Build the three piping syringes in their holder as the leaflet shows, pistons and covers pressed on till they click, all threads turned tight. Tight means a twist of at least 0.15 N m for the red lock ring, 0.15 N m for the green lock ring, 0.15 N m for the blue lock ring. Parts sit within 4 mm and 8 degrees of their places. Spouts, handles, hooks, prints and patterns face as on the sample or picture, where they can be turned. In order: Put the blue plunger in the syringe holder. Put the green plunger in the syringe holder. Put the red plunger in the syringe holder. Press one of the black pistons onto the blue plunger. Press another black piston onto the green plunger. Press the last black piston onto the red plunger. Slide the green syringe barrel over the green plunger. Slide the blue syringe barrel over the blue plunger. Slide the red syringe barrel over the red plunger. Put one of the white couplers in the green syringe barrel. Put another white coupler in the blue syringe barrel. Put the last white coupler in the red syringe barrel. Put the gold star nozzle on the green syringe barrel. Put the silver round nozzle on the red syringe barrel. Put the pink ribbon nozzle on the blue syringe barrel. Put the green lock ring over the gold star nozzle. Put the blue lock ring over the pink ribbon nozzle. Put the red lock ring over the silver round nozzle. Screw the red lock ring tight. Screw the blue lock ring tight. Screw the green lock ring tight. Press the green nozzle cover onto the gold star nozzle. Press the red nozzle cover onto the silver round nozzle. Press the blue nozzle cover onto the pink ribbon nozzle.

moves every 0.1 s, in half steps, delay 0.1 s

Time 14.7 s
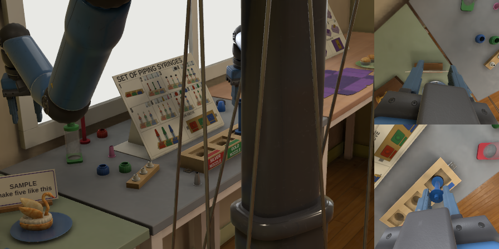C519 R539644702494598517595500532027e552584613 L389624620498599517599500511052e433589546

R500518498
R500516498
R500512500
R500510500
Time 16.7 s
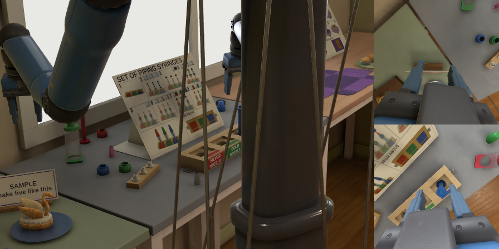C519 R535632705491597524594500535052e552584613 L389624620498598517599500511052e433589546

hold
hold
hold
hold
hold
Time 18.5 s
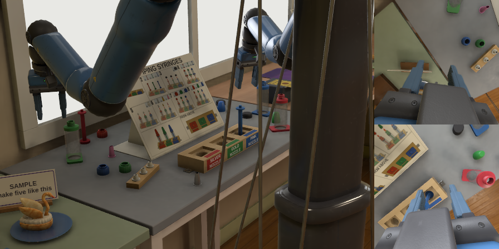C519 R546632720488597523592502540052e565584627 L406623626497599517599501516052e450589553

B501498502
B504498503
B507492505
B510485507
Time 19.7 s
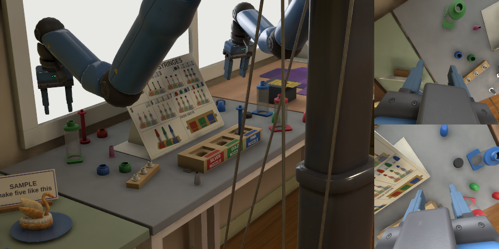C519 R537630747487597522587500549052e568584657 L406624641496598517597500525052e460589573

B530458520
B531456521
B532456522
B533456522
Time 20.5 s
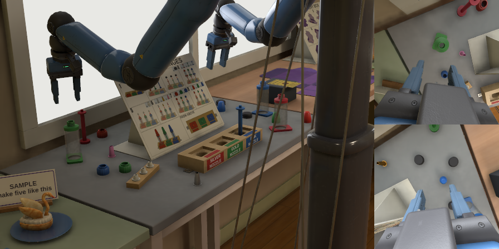C519 R523631790484597520580501560052e565584703 L407624667494599516593500538052e469589606

B528460519
B527462519
B526465518
B524468516
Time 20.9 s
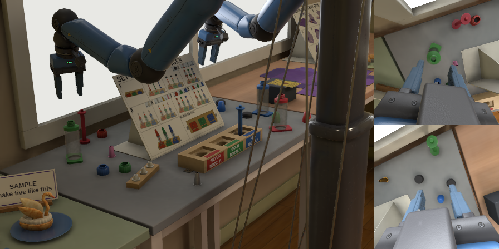C519 R515631809483597519577501564052e562584725 L406624679493599515590500543052e472589622

B521472514
B518475512
B515478510
B512482509
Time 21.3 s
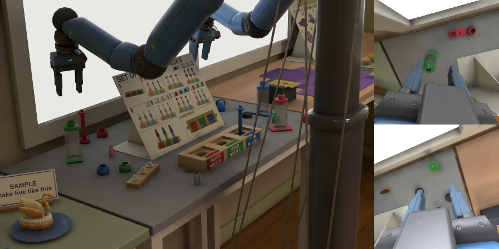C519 R508631821482597518574501567052e558584740 L405624688492599515588500547052e472589634

B509486507
L501498496 B507491504
B504495502
hold
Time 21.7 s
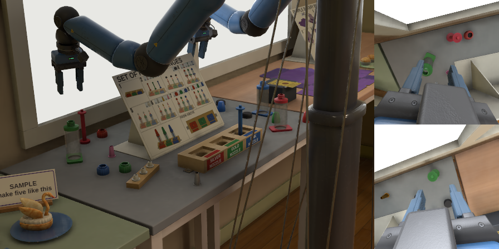C519 R505631827482597518573501569052e556584748 L404624692492599515587500549052e473589640

hold
hold
hold
hold
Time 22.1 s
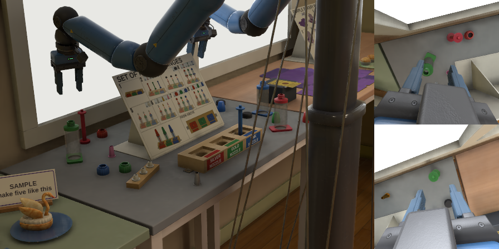C519 R505631826482597518573501569052e556584748 L404624691492598515587500549052e473589640

hold
hold
hold
hold
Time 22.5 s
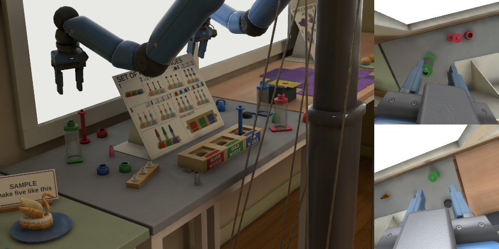C519 R505631827482597518573501569052e556584748 L404624691492599515587500549052e473589640

hold
R490506506503498505500
R477516513508496508500
R469536518517492516500
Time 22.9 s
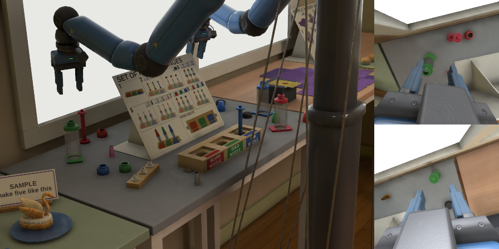C519 R502633828479596520571501570052e556584748 L404624691492598515587500549052e473589640

R467554517523488524500
R479566512522490521500
R490564506517494516500
R498552502
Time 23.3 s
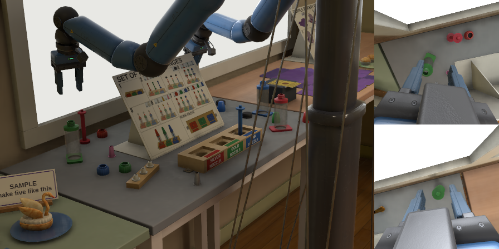C519 R497646831464587532566500575052e559589744 L404624691492599515587500549052e473589640

R502536500503498503460
R500516500502500500460
R500504500500500500460
hold
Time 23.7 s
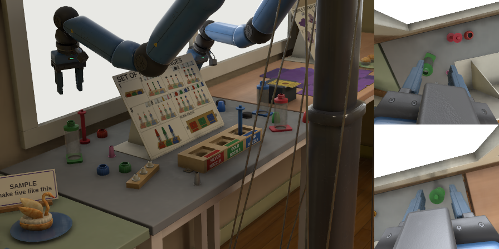C519 R497651831462587533566500575052e559589743 L404624691492599515587500549052e473589640

hold
R500500498500500500462
hold
hold
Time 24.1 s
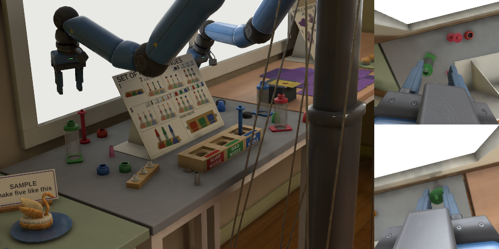C519 R497651831462587533566500575027e559589744 L404624691492599515587500549052e473589640

R500496500 L502500502
R500480498 L503506515502500500500
R506462493 L505514534503500503500
R518444473498494498500 L511526562509500506500
R534436448499488496500 L514540585514500509500
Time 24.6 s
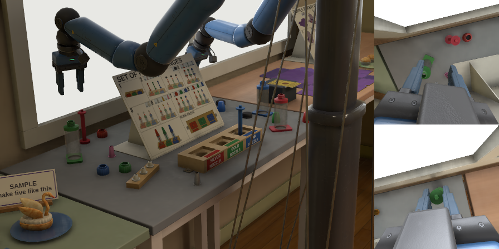C519 R498645830462587533565500576027e561592741 L405626697490598517587500549052e474589642

R550446423499480496500 L513556583518500510500
R560462405497474493500 L510566566517500508500
R564478395496468491500 L508558537511500506500
R567490392496466491500 L503542515507500504500
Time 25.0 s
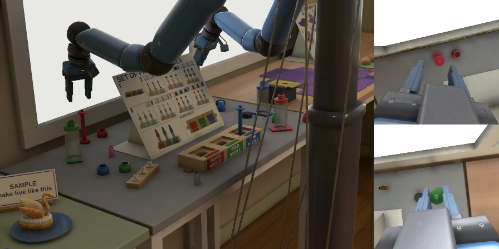C519 R508635815462588527555498584027e568600731 L407637712485595527587500549052e477589645

R565498389495464493500 L500524502
R565502389495464495500
R561502389495464495500
R556502385497464497500
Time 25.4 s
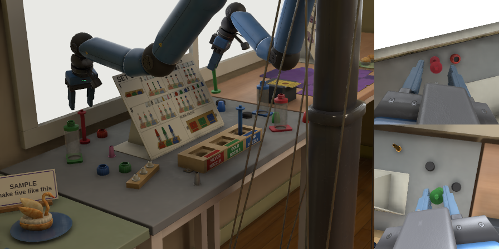C519 R522634791461591515531498595027e578608715 L407643714484594530587500549052e478590645

R547504381497464497500 L502500500
R537504377497464497500
R526502375496464499500
R518502373496464501500
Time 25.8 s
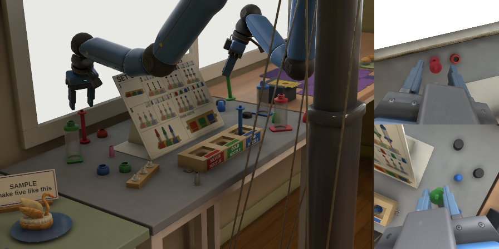C519 R533634762461592501501499600027e589611693 L408643714484594530587500549052e478590645

R506502372495462503500
R495502372495464503500
R487502372495464505500
R479502372496464507500
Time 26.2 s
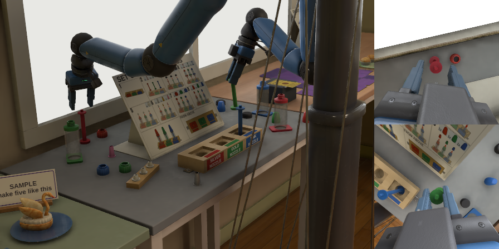C519 R534634737461592490478501598027e597610681 L408643714484594530587500549052e478590645

R473502373496464507500
R470502375496464507500
R470502377496466509500
R470504377496470509500
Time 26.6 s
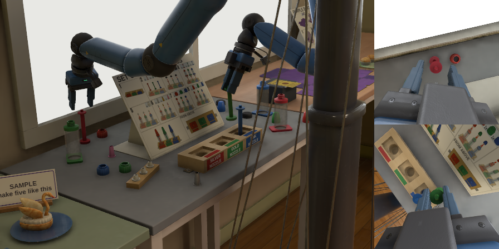C519 R528635706461589477450501586027e614607676 L408643714484594530587500549052e478590645

R472508383496478507500
R475512398497486505500
R483516429497492503500
R490518461
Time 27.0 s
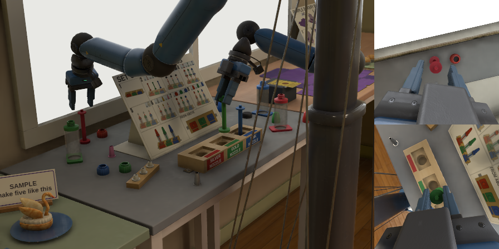C519 R523636685461587470438500579027e620606684 L408643714484594530587500549052e478590645

R494512482
hold
hold
hold
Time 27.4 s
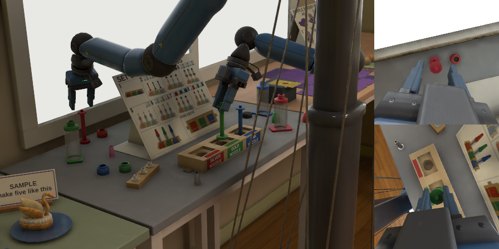C519 R521639680461587469437500578027e621605688 L408643714484594530587500549052e478590645

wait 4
R498508498 L500514500
R499516496 L500530500500502502500
R501518496 L500534500
R500518498 L500530500
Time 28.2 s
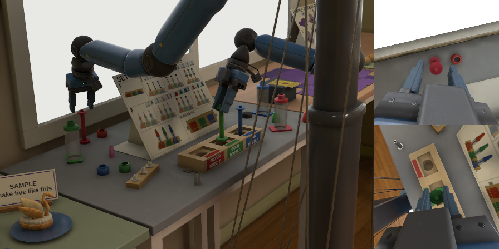C519 R521640679461587469437500578027e621605688 L408647714483594530588500548052e479590645

R500520500 L500518500
R502520500
R502518500
R500516500
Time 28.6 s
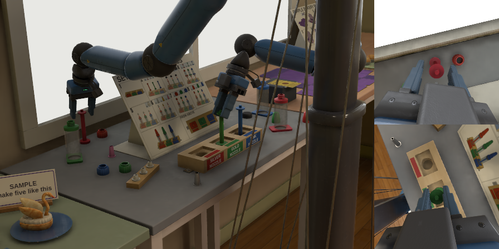C519 R521645679461587469437500578027e622605688 L408651714483594530588500548052e479590645

R500514500
R500510500
R500504500
R500504500
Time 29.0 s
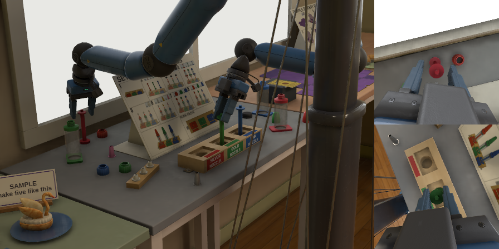C519 R521648679461587469437500578027e623605688 L408651714483594530588500548052e479590645

hold
hold
R500500500
hold
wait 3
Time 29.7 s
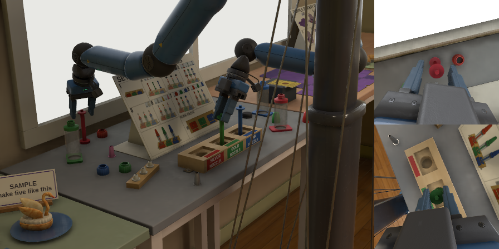C519 R521648679461587469437500578027e623605688 L408651714483594530588500548052e479590645

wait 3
R500500500500500500519 L500500500500500500460
L500500500500500500460
L500498500500500500460
L500498500500500500460
L500500500500500500465
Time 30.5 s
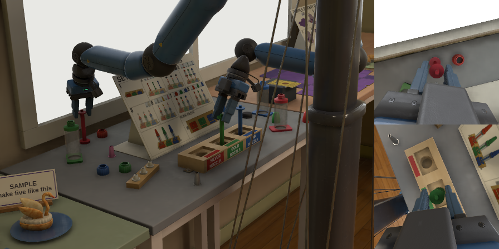C519 R521648679461587469437500578043e623605688 L408651714483594530588500548029e479590645

hold
R500494500 L500496500
R500480500 L502478500
R500466502 L502454498
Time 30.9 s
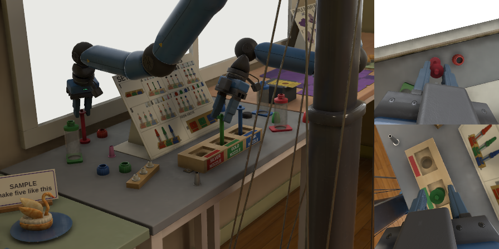C519 R521646679461587469437500578046e623605688 L408649714483594530588500548027e479590645

R501460513498502498500 L506420489
R502466529497508495515 L513396476500502500500
R500488557495524487500 L528396455500504500500
R500510586493546476500 L541412433498506498500
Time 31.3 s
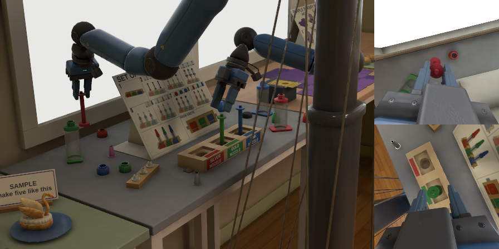C519 R521640686463588470444505583046e618606685 L411629708483594531588501547027e481593641

R501526607489572465500 L552440413498506498500
R502534619487594458500 L559468398498506500500
R508538623489604459500 L566496394500506500500
R516538622492606461500 L570512395500506498500
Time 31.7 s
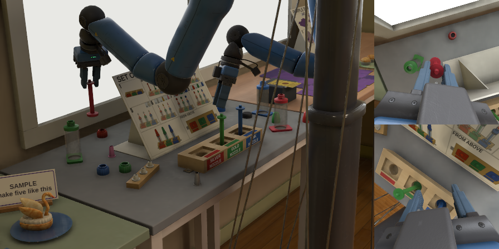C519 R522646711473595482510521597061e605610683 L424620687484594531590501543027e491603629

R529538621498608465500 L577518400498504498500
R539538619503610468500 L588520409498504500500
R550540617506612473500 L599522421498506500500
R559538611509612477500 L608522436498506498500
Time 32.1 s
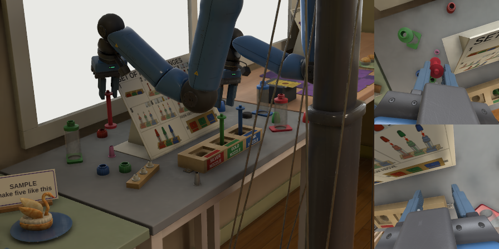C519 R530655738488599498582511557061e595611687 L442624668486594531592501540027e510610615

R569538607514612483500 L615522452500506498500
R572538602518608485500 L622522465500506500500
R569538595519592490500 L625520480500506500500
R560538583518570494500 L625520493500506500500
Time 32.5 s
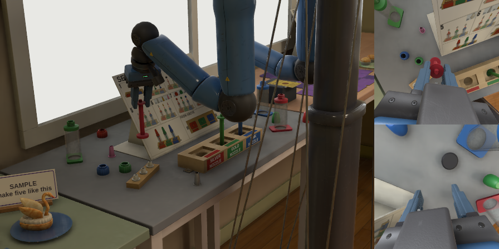C519 R545663760502599512598500482061e591611690 L469629660487594532593501536027e534610599

R541536556511540496500 L625520499500506498500
R524530532506516499500 L622522502
R509516514 L614524503500504498500
L598526501
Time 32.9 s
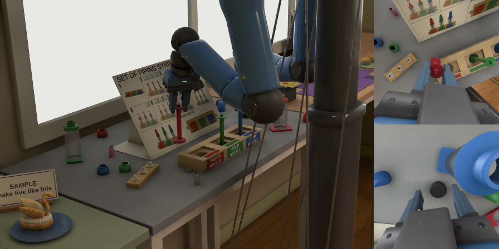C519 R551669768506599516593500464061e590611691 L495634660488594532594501533027e542604576

L569526501
L539524500
L516516501
L505506503
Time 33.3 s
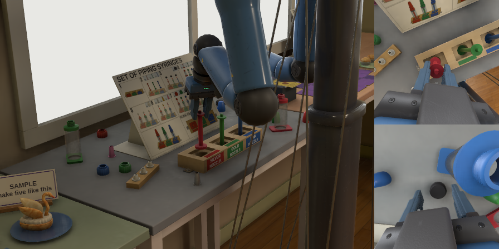C519 R551669768506598516593500464061e590611691 L505638660489594532595500532027e536601567

hold
hold
R502508498 L500506498
R503518497 L501514496
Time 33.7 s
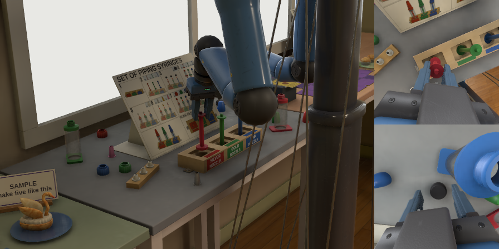C519 R551669768506598516593500464061e590611691 L506639660489594532595500532027e536601567

R502522498 L500518498
R502518498 L500520500
R502510500 L500520500
L500520500
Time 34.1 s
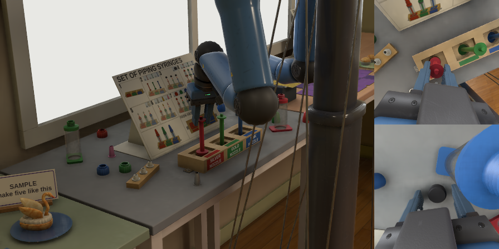C519 R551674768506598516593500464061e590611691 L506643660489594532595500532027e536600565

L500518500
L500516500
L500514500
L500510500
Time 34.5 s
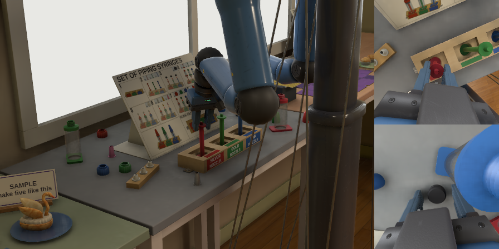C519 R552674768506598516593500464061e590611691 L506647660489594532595500532027e536600565

hold
hold
R500500500500502500460 L500502500500500502519
R500500500500502500460
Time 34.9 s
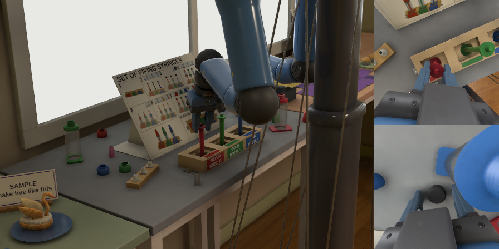C519 R552674768506598516593500464061e590611691 L506648660488594532595501532027e536600564

R498500500500500500460
hold
R500500500500500500460
R500498500500500500462
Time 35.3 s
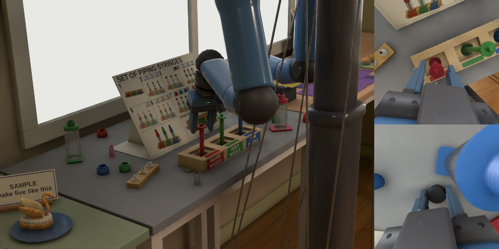C519 R551674768506598516593500464037e590611691 L506648660488594532595501532046e536600564

R500496500 L502496500
R500480500500498500500 L502480500
R499458496498492500500 L498462500500500500523
R495432478496474499500 L484454499
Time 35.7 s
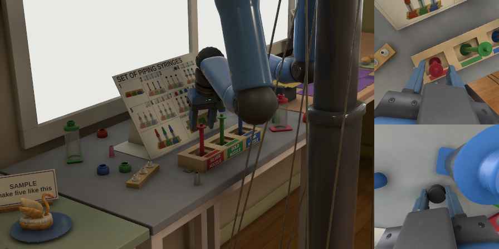C519 R551671768506598516594500465036e590611691 L506645660488594532595501532046e535600565

R491416457496454499500 L466456497500498500500
R488420436494440501500 L434470492500492500500
R485430421494434501500 L408484488500484500500
R483442410496428501500 L388490488500478500500
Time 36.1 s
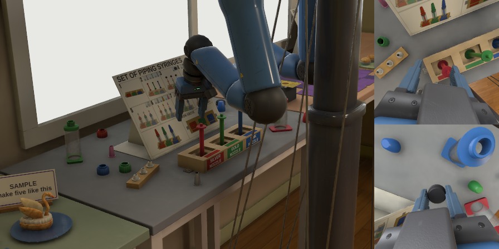C519 R549654757500599514600499501036e594611686 L495637659487594532593501536068e542602572

R479452399496424501500 L378494487498474502500
R477462392496424501500 L371498490500472502500
R475468388498424502500 L369498498500472502500
R476472386501424504500 L372498507500472502500
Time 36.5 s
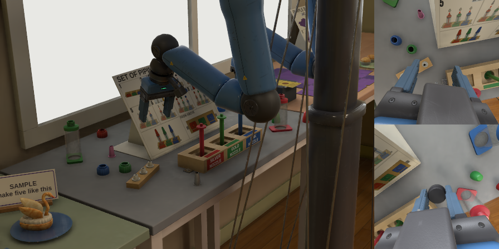C519 R545643735493599511584500555036e604609678 L468636656481594529584501554069e542608592

R478474385503424505500 L374498515502472502500
R481478391501434504500 L376498526503470505500
R483484402501448504500 L379496537503470505500
R485496429502468502500 L381496548503472503500
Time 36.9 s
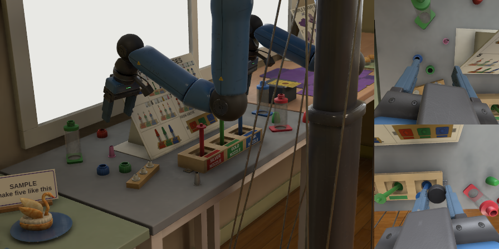C519 R540638711485599508546500589036e619606680 L440636660473593525571501570069e523611607

R491508457 L384496554503472503500
R496510479498496500500 L387498557503474505500
L391498556503478505500
L416496545503486503500
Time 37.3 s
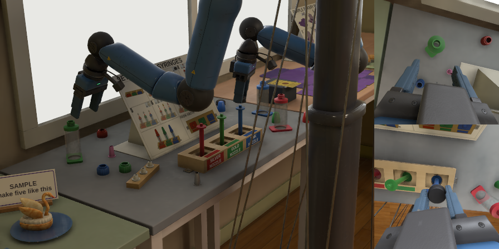C519 R538639702484599506536500593036e623605687 L412635673466592521554500584069e497606622

L446496531
L474498517
hold
L502500502
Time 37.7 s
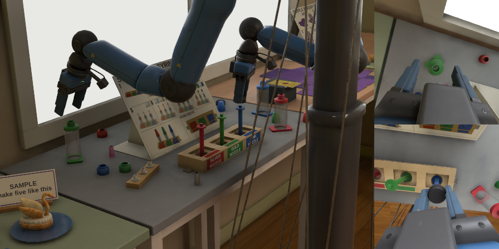C519 R538639702484599506536500593036e623605687 L404635677465591521552500585069e491603626

hold
hold
hold
R498504498
R499510496
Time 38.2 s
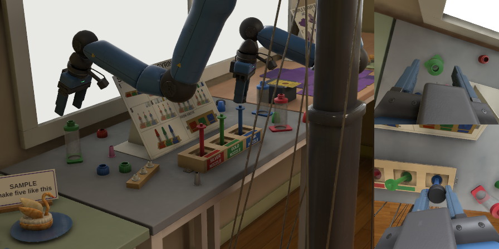C519 R539639702484599506536500593036e623605687 L404635677465591521552500585069e491603626

R499516496
R500518498
R500516500500500502500
R500516500
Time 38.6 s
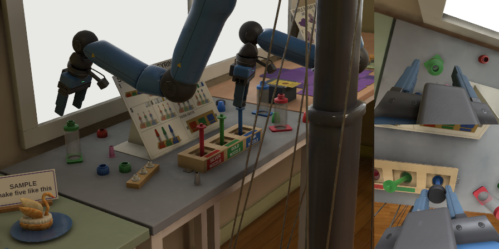C519 R538642702484599506536500593036e624604687 L404635677465591521552500585069e491604626

R500516500
R502520500
R502526500
R500528500
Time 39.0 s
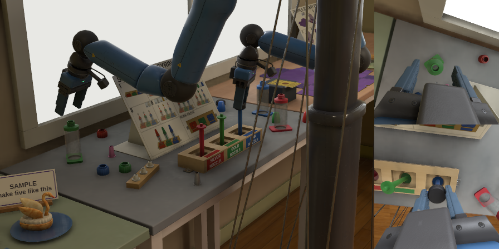C519 R538644702483598506536500593036e625604687 L405635677465591521552500585069e491603626

R500530500
hold
hold
hold
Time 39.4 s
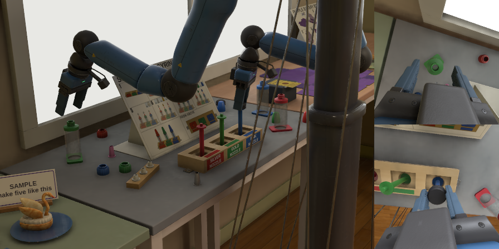C519 R538645702482598507536500593036e626604687 L405635677465591521552500585069e491603626

R500512500
R500504500498500498518
R500502500
hold
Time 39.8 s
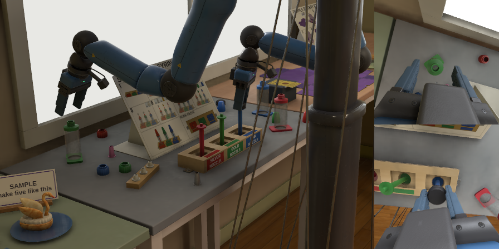C519 R538645702483598507536500593036e625604687 L404635677465591521552500585069e491604626

hold
hold
hold
R500496500
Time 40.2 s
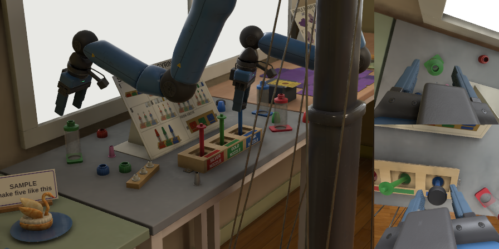C519 R538645702483598506536500593054e625604687 L404635677465591521552500585069e491604626

R500480500
R499464504500500500506
R498456520
R497456540
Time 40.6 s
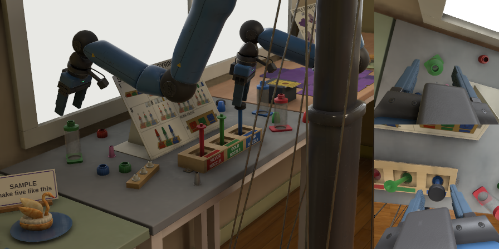C519 R538638704483598506536500593061e622605686 L404635677465591521552500585069e491604626

R492474572502500502500
R490496600503500507500
R489512614503500507500
R488520620505500507500
